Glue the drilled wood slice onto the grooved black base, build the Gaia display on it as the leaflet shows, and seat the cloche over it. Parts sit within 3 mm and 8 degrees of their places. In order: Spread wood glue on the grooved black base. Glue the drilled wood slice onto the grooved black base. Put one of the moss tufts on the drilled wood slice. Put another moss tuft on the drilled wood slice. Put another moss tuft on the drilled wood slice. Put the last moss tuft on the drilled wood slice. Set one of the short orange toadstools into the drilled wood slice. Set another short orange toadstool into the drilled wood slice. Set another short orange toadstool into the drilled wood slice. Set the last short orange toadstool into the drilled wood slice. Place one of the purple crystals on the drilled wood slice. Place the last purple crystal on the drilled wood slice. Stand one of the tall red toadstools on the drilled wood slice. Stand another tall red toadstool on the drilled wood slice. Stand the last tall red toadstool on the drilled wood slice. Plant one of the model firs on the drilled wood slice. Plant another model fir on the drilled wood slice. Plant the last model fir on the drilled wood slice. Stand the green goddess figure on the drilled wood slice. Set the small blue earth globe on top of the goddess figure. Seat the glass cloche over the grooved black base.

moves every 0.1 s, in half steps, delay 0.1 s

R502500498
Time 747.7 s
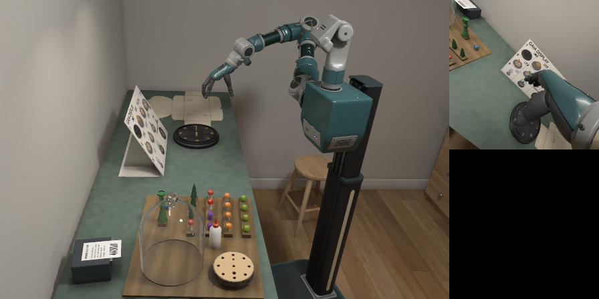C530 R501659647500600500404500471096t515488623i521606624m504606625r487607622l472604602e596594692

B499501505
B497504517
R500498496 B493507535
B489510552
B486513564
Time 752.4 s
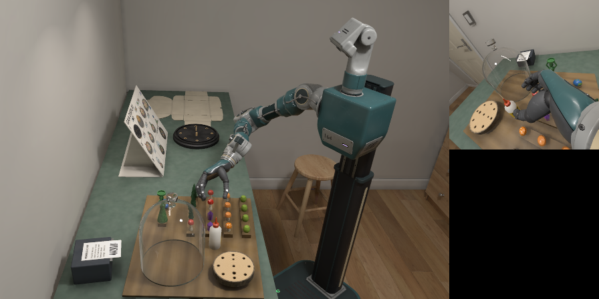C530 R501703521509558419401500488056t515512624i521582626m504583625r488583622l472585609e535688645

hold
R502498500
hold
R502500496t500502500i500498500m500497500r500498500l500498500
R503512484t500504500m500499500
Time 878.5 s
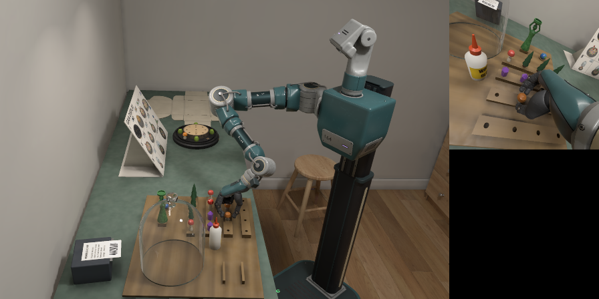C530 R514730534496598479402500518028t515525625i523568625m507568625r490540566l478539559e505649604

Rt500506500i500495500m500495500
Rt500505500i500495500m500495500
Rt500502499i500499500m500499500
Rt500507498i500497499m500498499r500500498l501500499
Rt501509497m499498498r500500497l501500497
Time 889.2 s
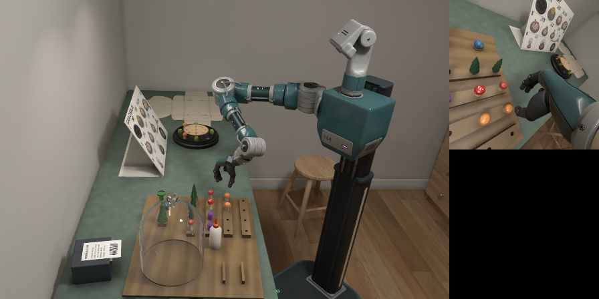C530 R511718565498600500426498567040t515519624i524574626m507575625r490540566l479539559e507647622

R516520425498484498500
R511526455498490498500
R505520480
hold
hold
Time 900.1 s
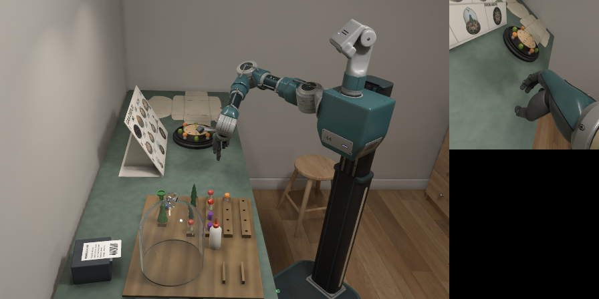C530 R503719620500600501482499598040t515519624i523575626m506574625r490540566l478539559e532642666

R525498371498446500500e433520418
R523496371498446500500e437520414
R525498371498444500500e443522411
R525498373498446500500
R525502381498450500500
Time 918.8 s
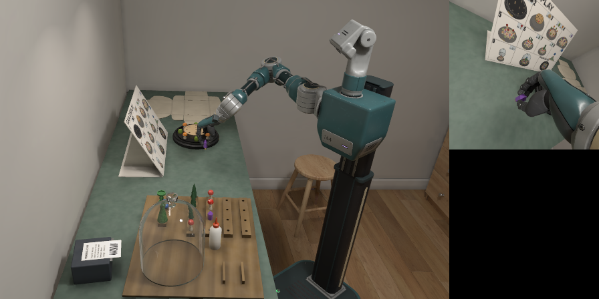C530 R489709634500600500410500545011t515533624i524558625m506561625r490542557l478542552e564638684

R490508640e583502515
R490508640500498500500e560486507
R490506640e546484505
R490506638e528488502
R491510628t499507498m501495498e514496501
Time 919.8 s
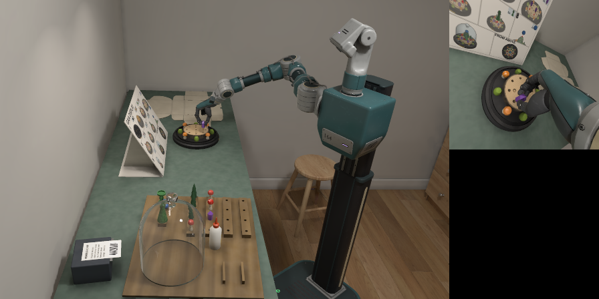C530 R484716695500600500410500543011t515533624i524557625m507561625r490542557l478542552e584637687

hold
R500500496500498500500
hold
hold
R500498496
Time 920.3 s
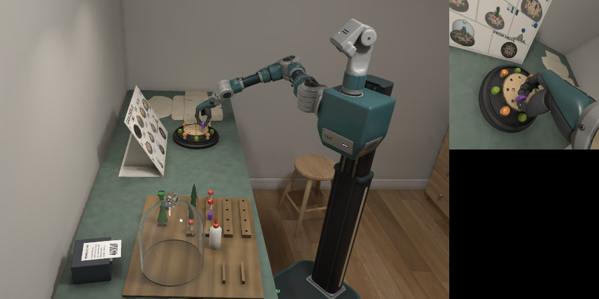C530 R484717696500600500410500543011t515533624i524557625m507561625r490542557l478542552e584637687

hold
hold
R500498494
hold
R498498494
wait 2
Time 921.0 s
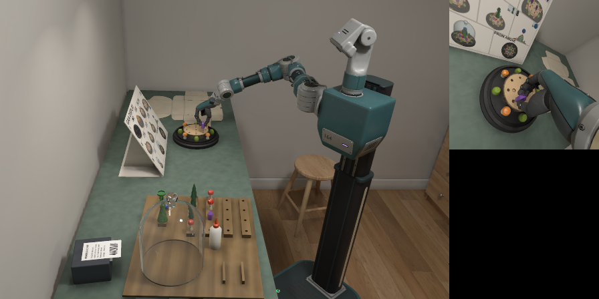C530 R483716696500600500409500542011t515533624i524557625m507561625r490542557l478542552e584637687

hold
R502502498502494500500
R502506496504486502500
R502510496506478502500
R502512496506482502500
R502512498
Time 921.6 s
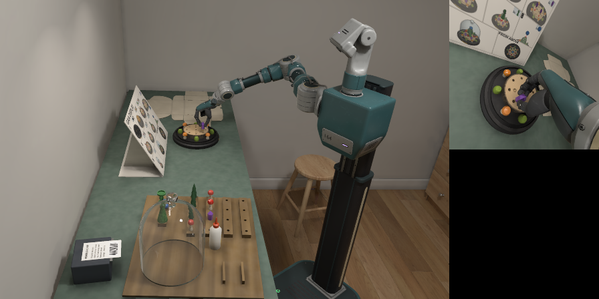C530 R483718695499600502406498535011t515533624i524557625m507561625r490542557l478542552e584637687

R500512496
R500510496
R500510496
R502512498
R500512498
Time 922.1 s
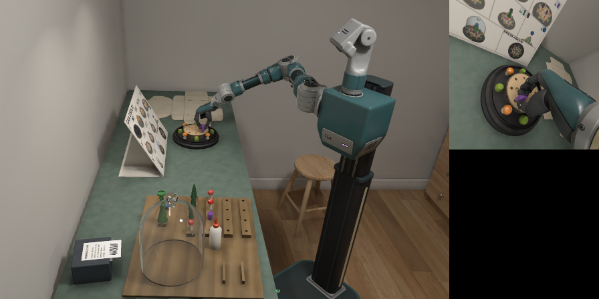C530 R483721695498600503405497531011t515533624i524557625m507561625r490542557l478542552e583637687

R500510498
R500506496
Rt500507499i499498500
hold
R500500498
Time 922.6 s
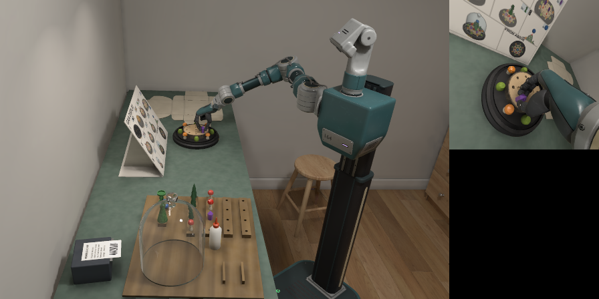C530 R483723695498600503405497531011t515533624i524557625m507561625r490542557l478542552e582638687

hold
Rt500505499i500499500m499496499
Rt500501500m500499500
Rt500499500i500501500m500501500
Rt500499500i500502500m500502500
Rt500498500i500503500m500502500
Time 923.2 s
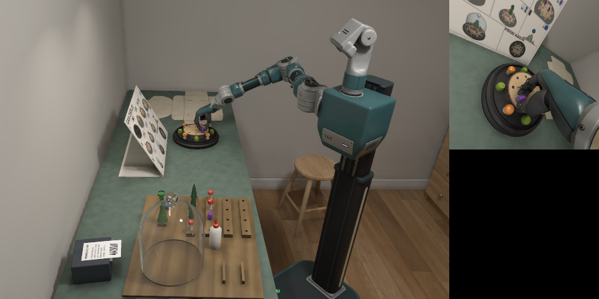C530 R483723695498600503405497531013t515532625i524558626m507562625r490542557l478542552e582638687

Rt500497500i500503500m500503500
Rt500494500i500509500m500507500r500499502l500500502
Rt500491500i500512500m500510500r500499504l500498503
Rm500506500l500499502
Rr501497504l501498504
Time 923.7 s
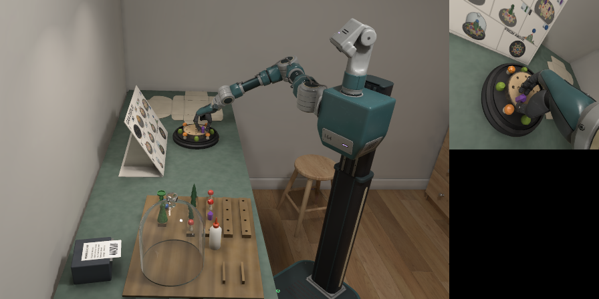C530 R483723696498600503405497531027t515526625i524567626m507569625r490541559l478541553e582638687

Rr501498504
Rl501499503
Rr500500502
Rl500500502
R502494496r499501501
R503478490500498500500
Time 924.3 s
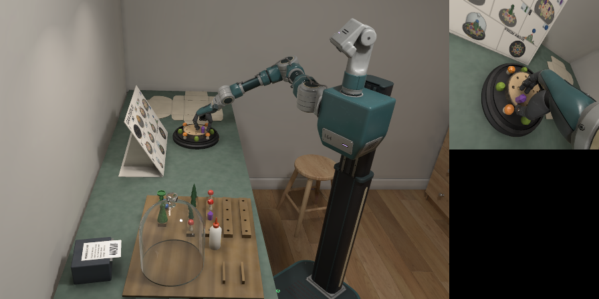C530 R483723696498600503405497531036t515521625i524572626m507572625r491539564l479539558e582638687

R503462476500496500500r500501501e508492500
R503454448500492500500e512492501
R507460416500488498500r500500501e510492499
R509472386500484498500e504496500
R512484368498480498500e496506500
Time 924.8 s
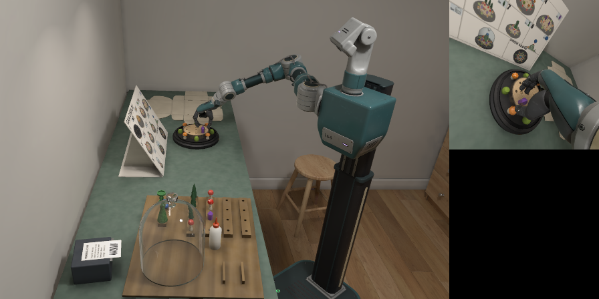C530 R484715687498600503404497526036t515521625i524572626m507572625r490540565l478539559e586636687

R510486360498480500500
R512494358498478500500
R512492358500478500500
R512492360498478498500e452510495
R512492360498480498500e444518495
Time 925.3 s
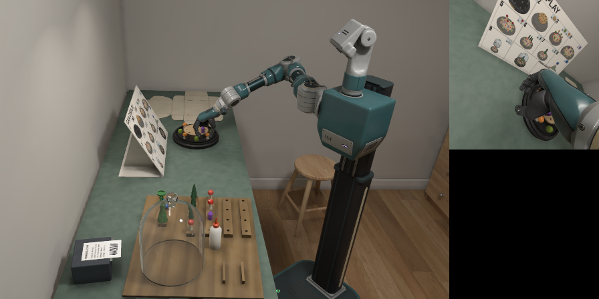C530 R487712653498600503400498509036t515521625i524572626m507572625r490540566l478539559e582637687

R512494360498480498500
R512494360500478500500
R512494360500478500500
R512496360500478498500
R514498361498478498500
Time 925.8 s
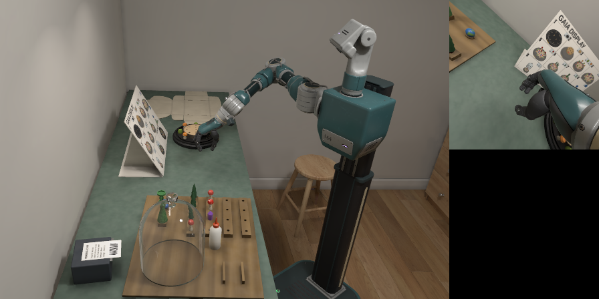C530 R490710618498600502400499491036t515521625i524572626m507572625r490540566l478539559e564640684

R514498361498478500500
R514500363498480500500
R512502362500480500500
R512506362500480500500
R514508363500478500500e398502400
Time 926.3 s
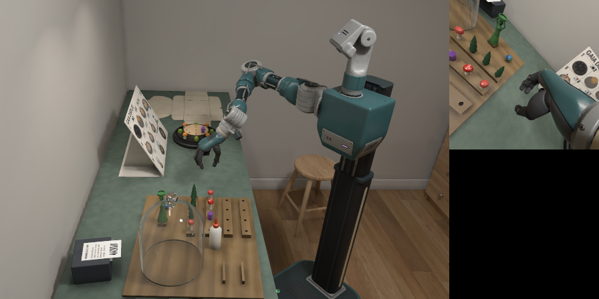C530 R493710583499600501404499473036t515521625i524572626m507572625r490540566l478539559e536641668

R514514363498478498500e408500391
R514518365498478500500e419498383
R514524369498480500500e433506384
R513526381498482500500
R512530399498484500500
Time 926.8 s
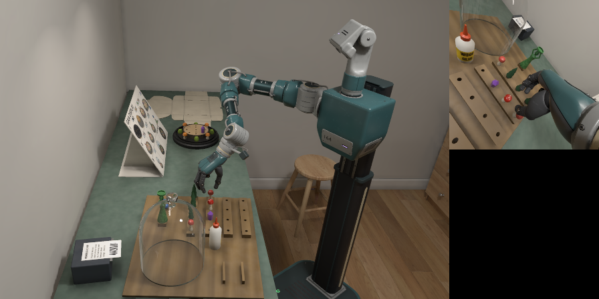C530 R496715549500600500411500455036t515521625i524572626m507572625r490540566l478539559e513642639

R510534430500490500500
R506532460500494502500
R505520484
R502506496
R504500500498500500500
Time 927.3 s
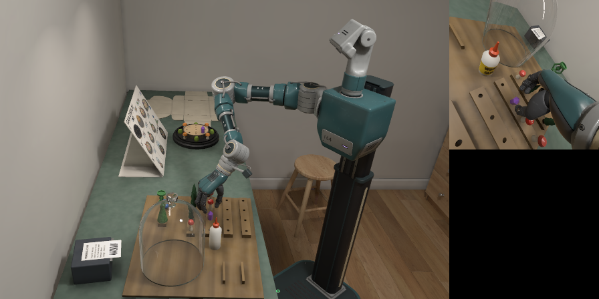C530 R498722532500600501415500448036t515521625i524572626m507572625r490540566l478539559e507646623

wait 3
R502498500
hold
R502498502
hold
R504498502
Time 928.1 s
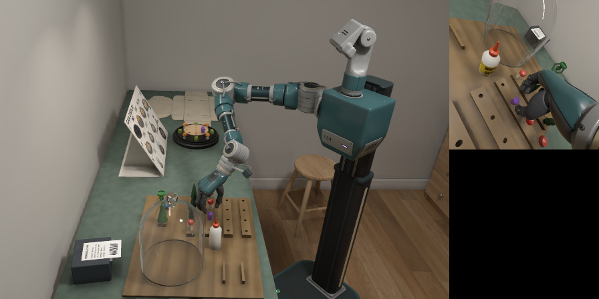C530 R498722533500600500415500448036t515521625i524572626m507572625r490540566l478539559e507646624

hold
hold
R502502500t500502500i500498500m500499500
R502516500t500507500i500494500m500495500
R504528500i500494500
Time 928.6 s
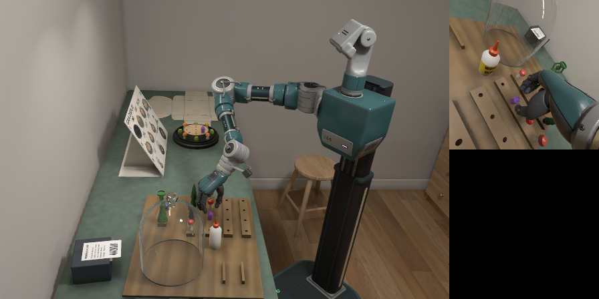C530 R498723533500600500415500448034t515522625i524571626m507571625r490540566l478539559e507646624

R506532500t500503499i500498499m500499499
R504528498500502500500t501507498i499496499m500497499r500501499l500500499
R502518498t500501500i500499500m500498500r500501500l501500500
R502508500e498496494
R504502500r500500501l500500501e498492498
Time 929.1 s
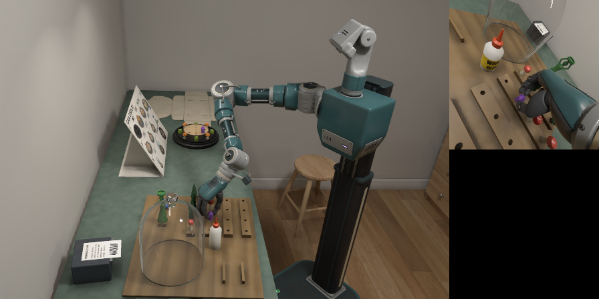C530 R498729533500600500414500449021t515530624i524565625m507566625r490541565l479539559e507650622

Rt500499500e500500500
hold
hold
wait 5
Rt500505500i500494500m500495500
hold
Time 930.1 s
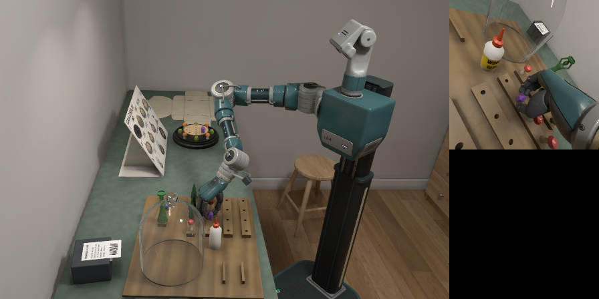C530 R498730533500600500414500449022t515528624i524566626m507565625r490540566l478539560e507649622

Rt500505500i500494500m500495500
Rt500502500i500494500m499500500
Rt500499500i500494500
Rt500504499i499498499m500498499
Rt500508498i499499499m500496499r500500497l501500498
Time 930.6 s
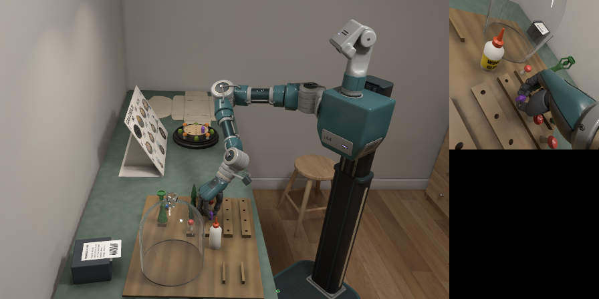C530 R498730533500600500414500449013t515531625i524557626m506562625r490540566l478539560e507649622

Rt500507498i499501499m500497499
R502490500i500499499m500497499r500500497l501500497
R504470500i500497499m500496499r500500497l500500497
R502442504
R499418510r500501498l500501498
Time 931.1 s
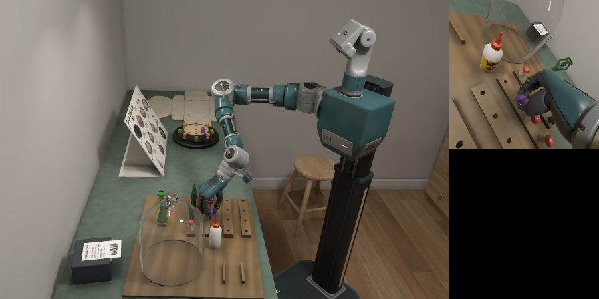C530 R498726533500600500414500449011t515534624i524558625m506562626r490540562l479539556e507649623

R494408534502504500500t500505499i499499500r500501498e511454549
R488410569502512500500e526458578
R482426603500518500500m500496498l500501499e544474609
R481452625500520500500t500507498i500498499m500495498r500501498e559490622
R480476633500520500500i500497499l500501498e573500622
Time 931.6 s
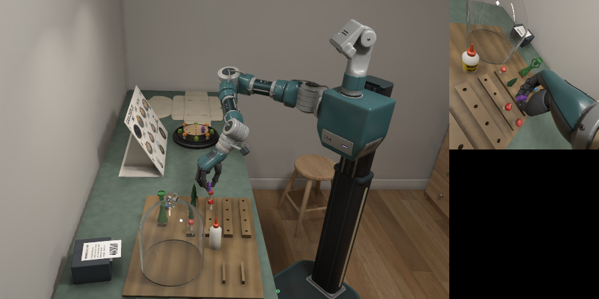C530 R495706549500600500410500457011t515533624i523558626m506561625r490541560l478541554e512640638

R482486635502520500500t500508498
R484488637502522500500t500506498i500498499r499501498
R488492638500522500500t500505499i500499500r499500500
R488496638500522500500e615514591
R490498638500522500500l501499501e618516579
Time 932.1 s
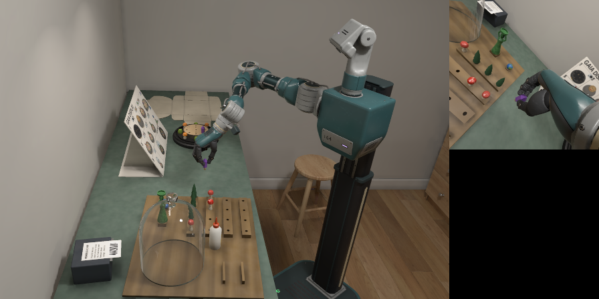C530 R490703584500600500403500474011t515533624i524557625m506561625r490542558l478541553e534641667

R490498638502522500500m500496498e616516565
R492500640502522500500
R492502640500522500500
R492504640500522500500
R492502638502522500500t500506498e591500523
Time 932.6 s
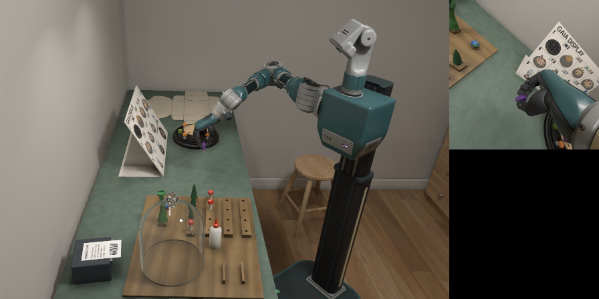C530 R487703619500600500400500493011t516533624i524557626m507561625r490542558l479540553e563644683

R492504638502522500500t500507498i499498499m499495498e577502514
R492506638500522500500t500508498r500500499l500501499e570504510
R492506638500522500500r500501499e560500507
R494506638502524500500r500501498e542500502
R494506638502524500500l500500499
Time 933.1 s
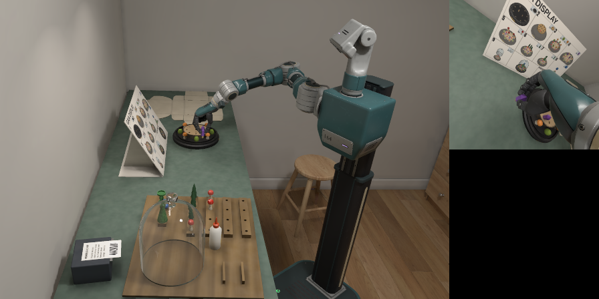C530 R485704655500600500401500512010t516534624i524558625m506561625r490542558l478541552e583644687

R494506638502522502500
R494508638502522502500e514498501
R494506638502522500500e502506500
R494506636500522500500e492510500
R495514628500520500500e482510499
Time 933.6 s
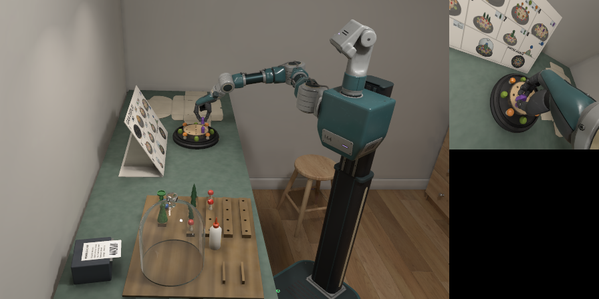C530 R483706690500600500405500531010t516534624i524558625m506561625r490543557l478541552e589643688

R497530614502518500500e474516499
R499542584502514500500
R499548546
R499538516502504502500
R500520500
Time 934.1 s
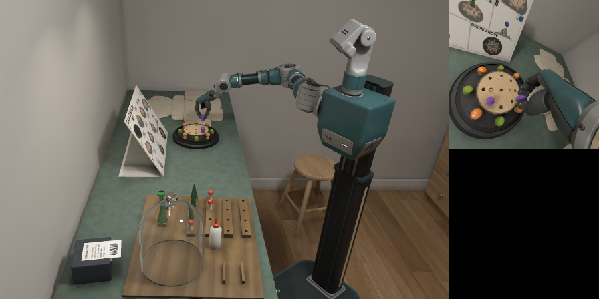C530 R482715713500600500409501542010t516534624i524558625m506561625r490543557l478541552e585647687

Rt498504499i500499500
Rr500500501l501500501
hold
Rt499505498r500499502
hold
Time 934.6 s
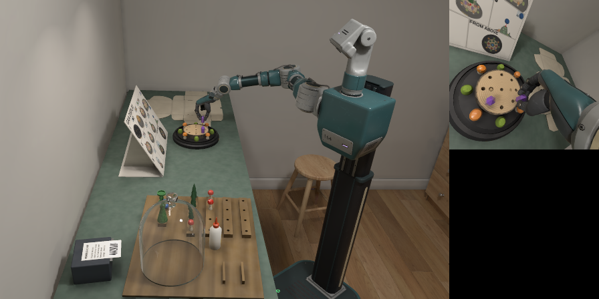C530 R482717713500600500410500543011t515533625i524558625m506561625r490542558l478541552e584647687

hold
R498498494
hold
hold
hold
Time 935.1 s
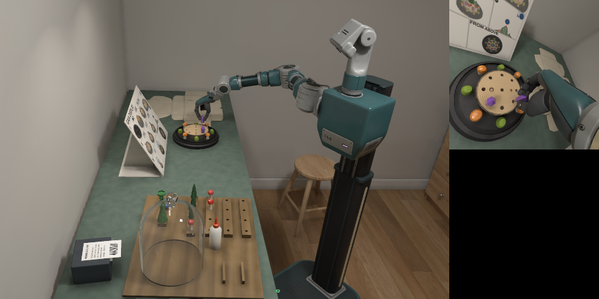C530 R482717713500600500410500543011t515533624i524557625m506561625r490542559l479541553e584647687

R500500496500496500500
R500504494502482500500
R500508494506466500500
R502510494506466500500
R502512494504480500500
R502512496
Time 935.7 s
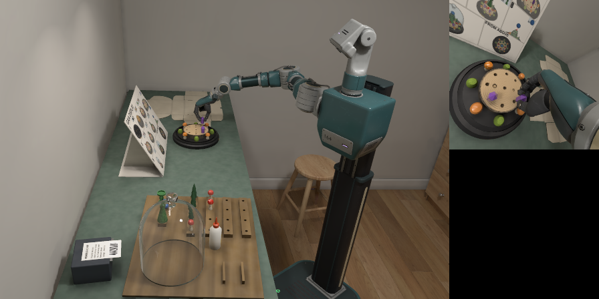C530 R482718712499600503403499526011t515533624i524557625m506561625r490542559l479541553e584649687

R500510496
R500510496
R500510496
R500512498
R500510498
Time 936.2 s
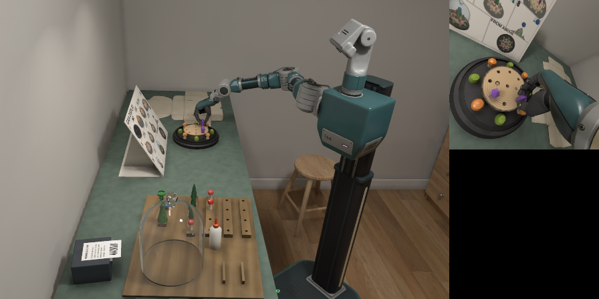C530 R482721712499600504403499523011t515533624i524557625m506561625r490542559l479541553e584650687

R500508496
R500504496
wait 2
Rt500503499m500498499
Rt500501500m500499500
Rt500499500i500501500m500501500
Rt500498500i500502500m500502500
Rt500498500i500503500m500503500
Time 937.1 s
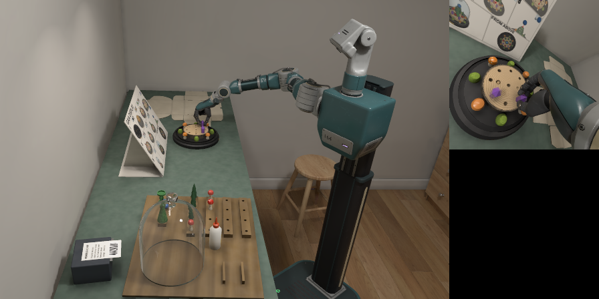C530 R482723712499600504403498523012t515532624i524557625m506561625r490542559l479541553e583651687

Rt500497500i500504500m500503500
Rt500492500i500511500m500508500r500500502l500499502
Rt500488500i500514500m500511500r500500503
Rt500491500i500512500r500500504l501498503
Rl501498503
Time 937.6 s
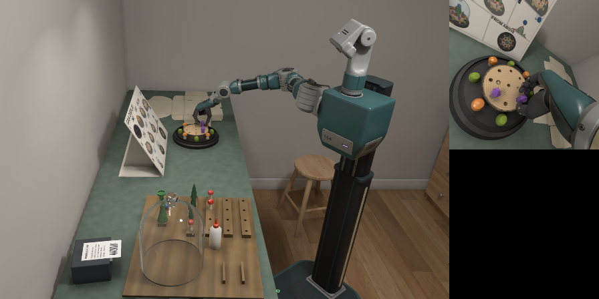C530 R482723712499600504403498523030t515524624i524568625m506570625r490541560l478540554e583651687

Ri500502500r500500502l501499503
Rm501500500r500500502l500500502
R502490494r500500502l500500502
R503474488
R504460470r500499501
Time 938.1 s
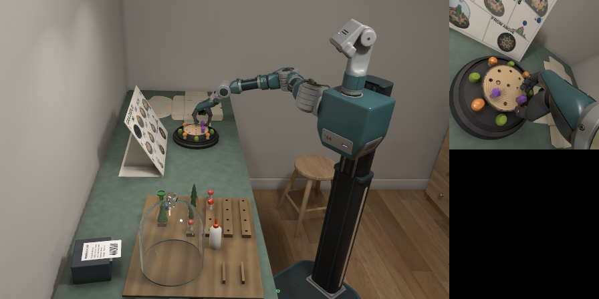C530 R482722712499600504403498523040t515519624i524575625m507575625r490541565l479539558e584651687

R505458440r500499501
R509468408e516480503
R511482380e516492501
R512492366498500498500e508502500
R512496358e500506500
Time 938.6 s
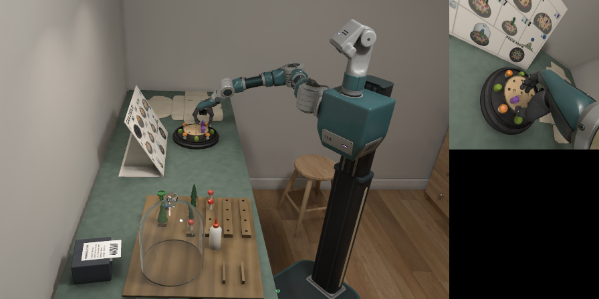C530 R484715692499600504403498523040t515519624i524575625m507575625r490540566l479539559e589646687

R512500358e490512499
R512498358e480514499
R512500358e466516498
R512500358498500500500e452518495
R512500360e440518493
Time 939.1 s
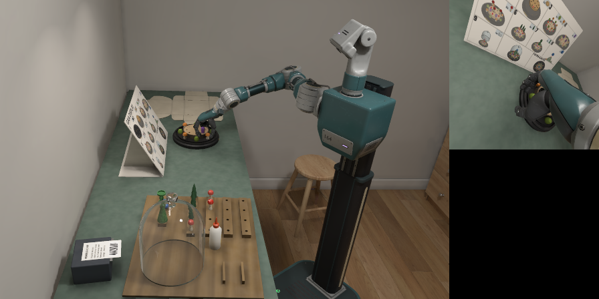C530 R488714657500600503403499523040t515519624i524575625m507575625r490540566l479539559e586649687

R512500360
R512500360498498498500
R512500360
R514498363
R514498361
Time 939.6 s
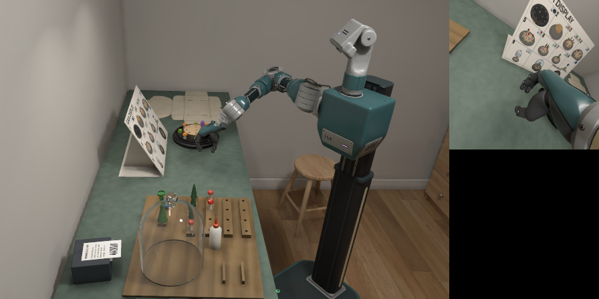C530 R491715622500600502403499523040t515519624i524575625m507575625r490540566l479539559e566650684

R514498361
R512500360498502500500
R514500363
R514500361
R516498361
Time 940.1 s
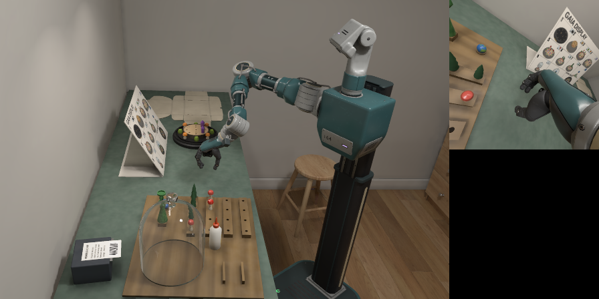C530 R494715588500600501403499524040t515519624i524575625m507575625r490540566l479539559e529641663

R516498361e412494365
R516500367e431502368
R515506379e449504375
R512514401498498500500e466506396
R510526432e482516431
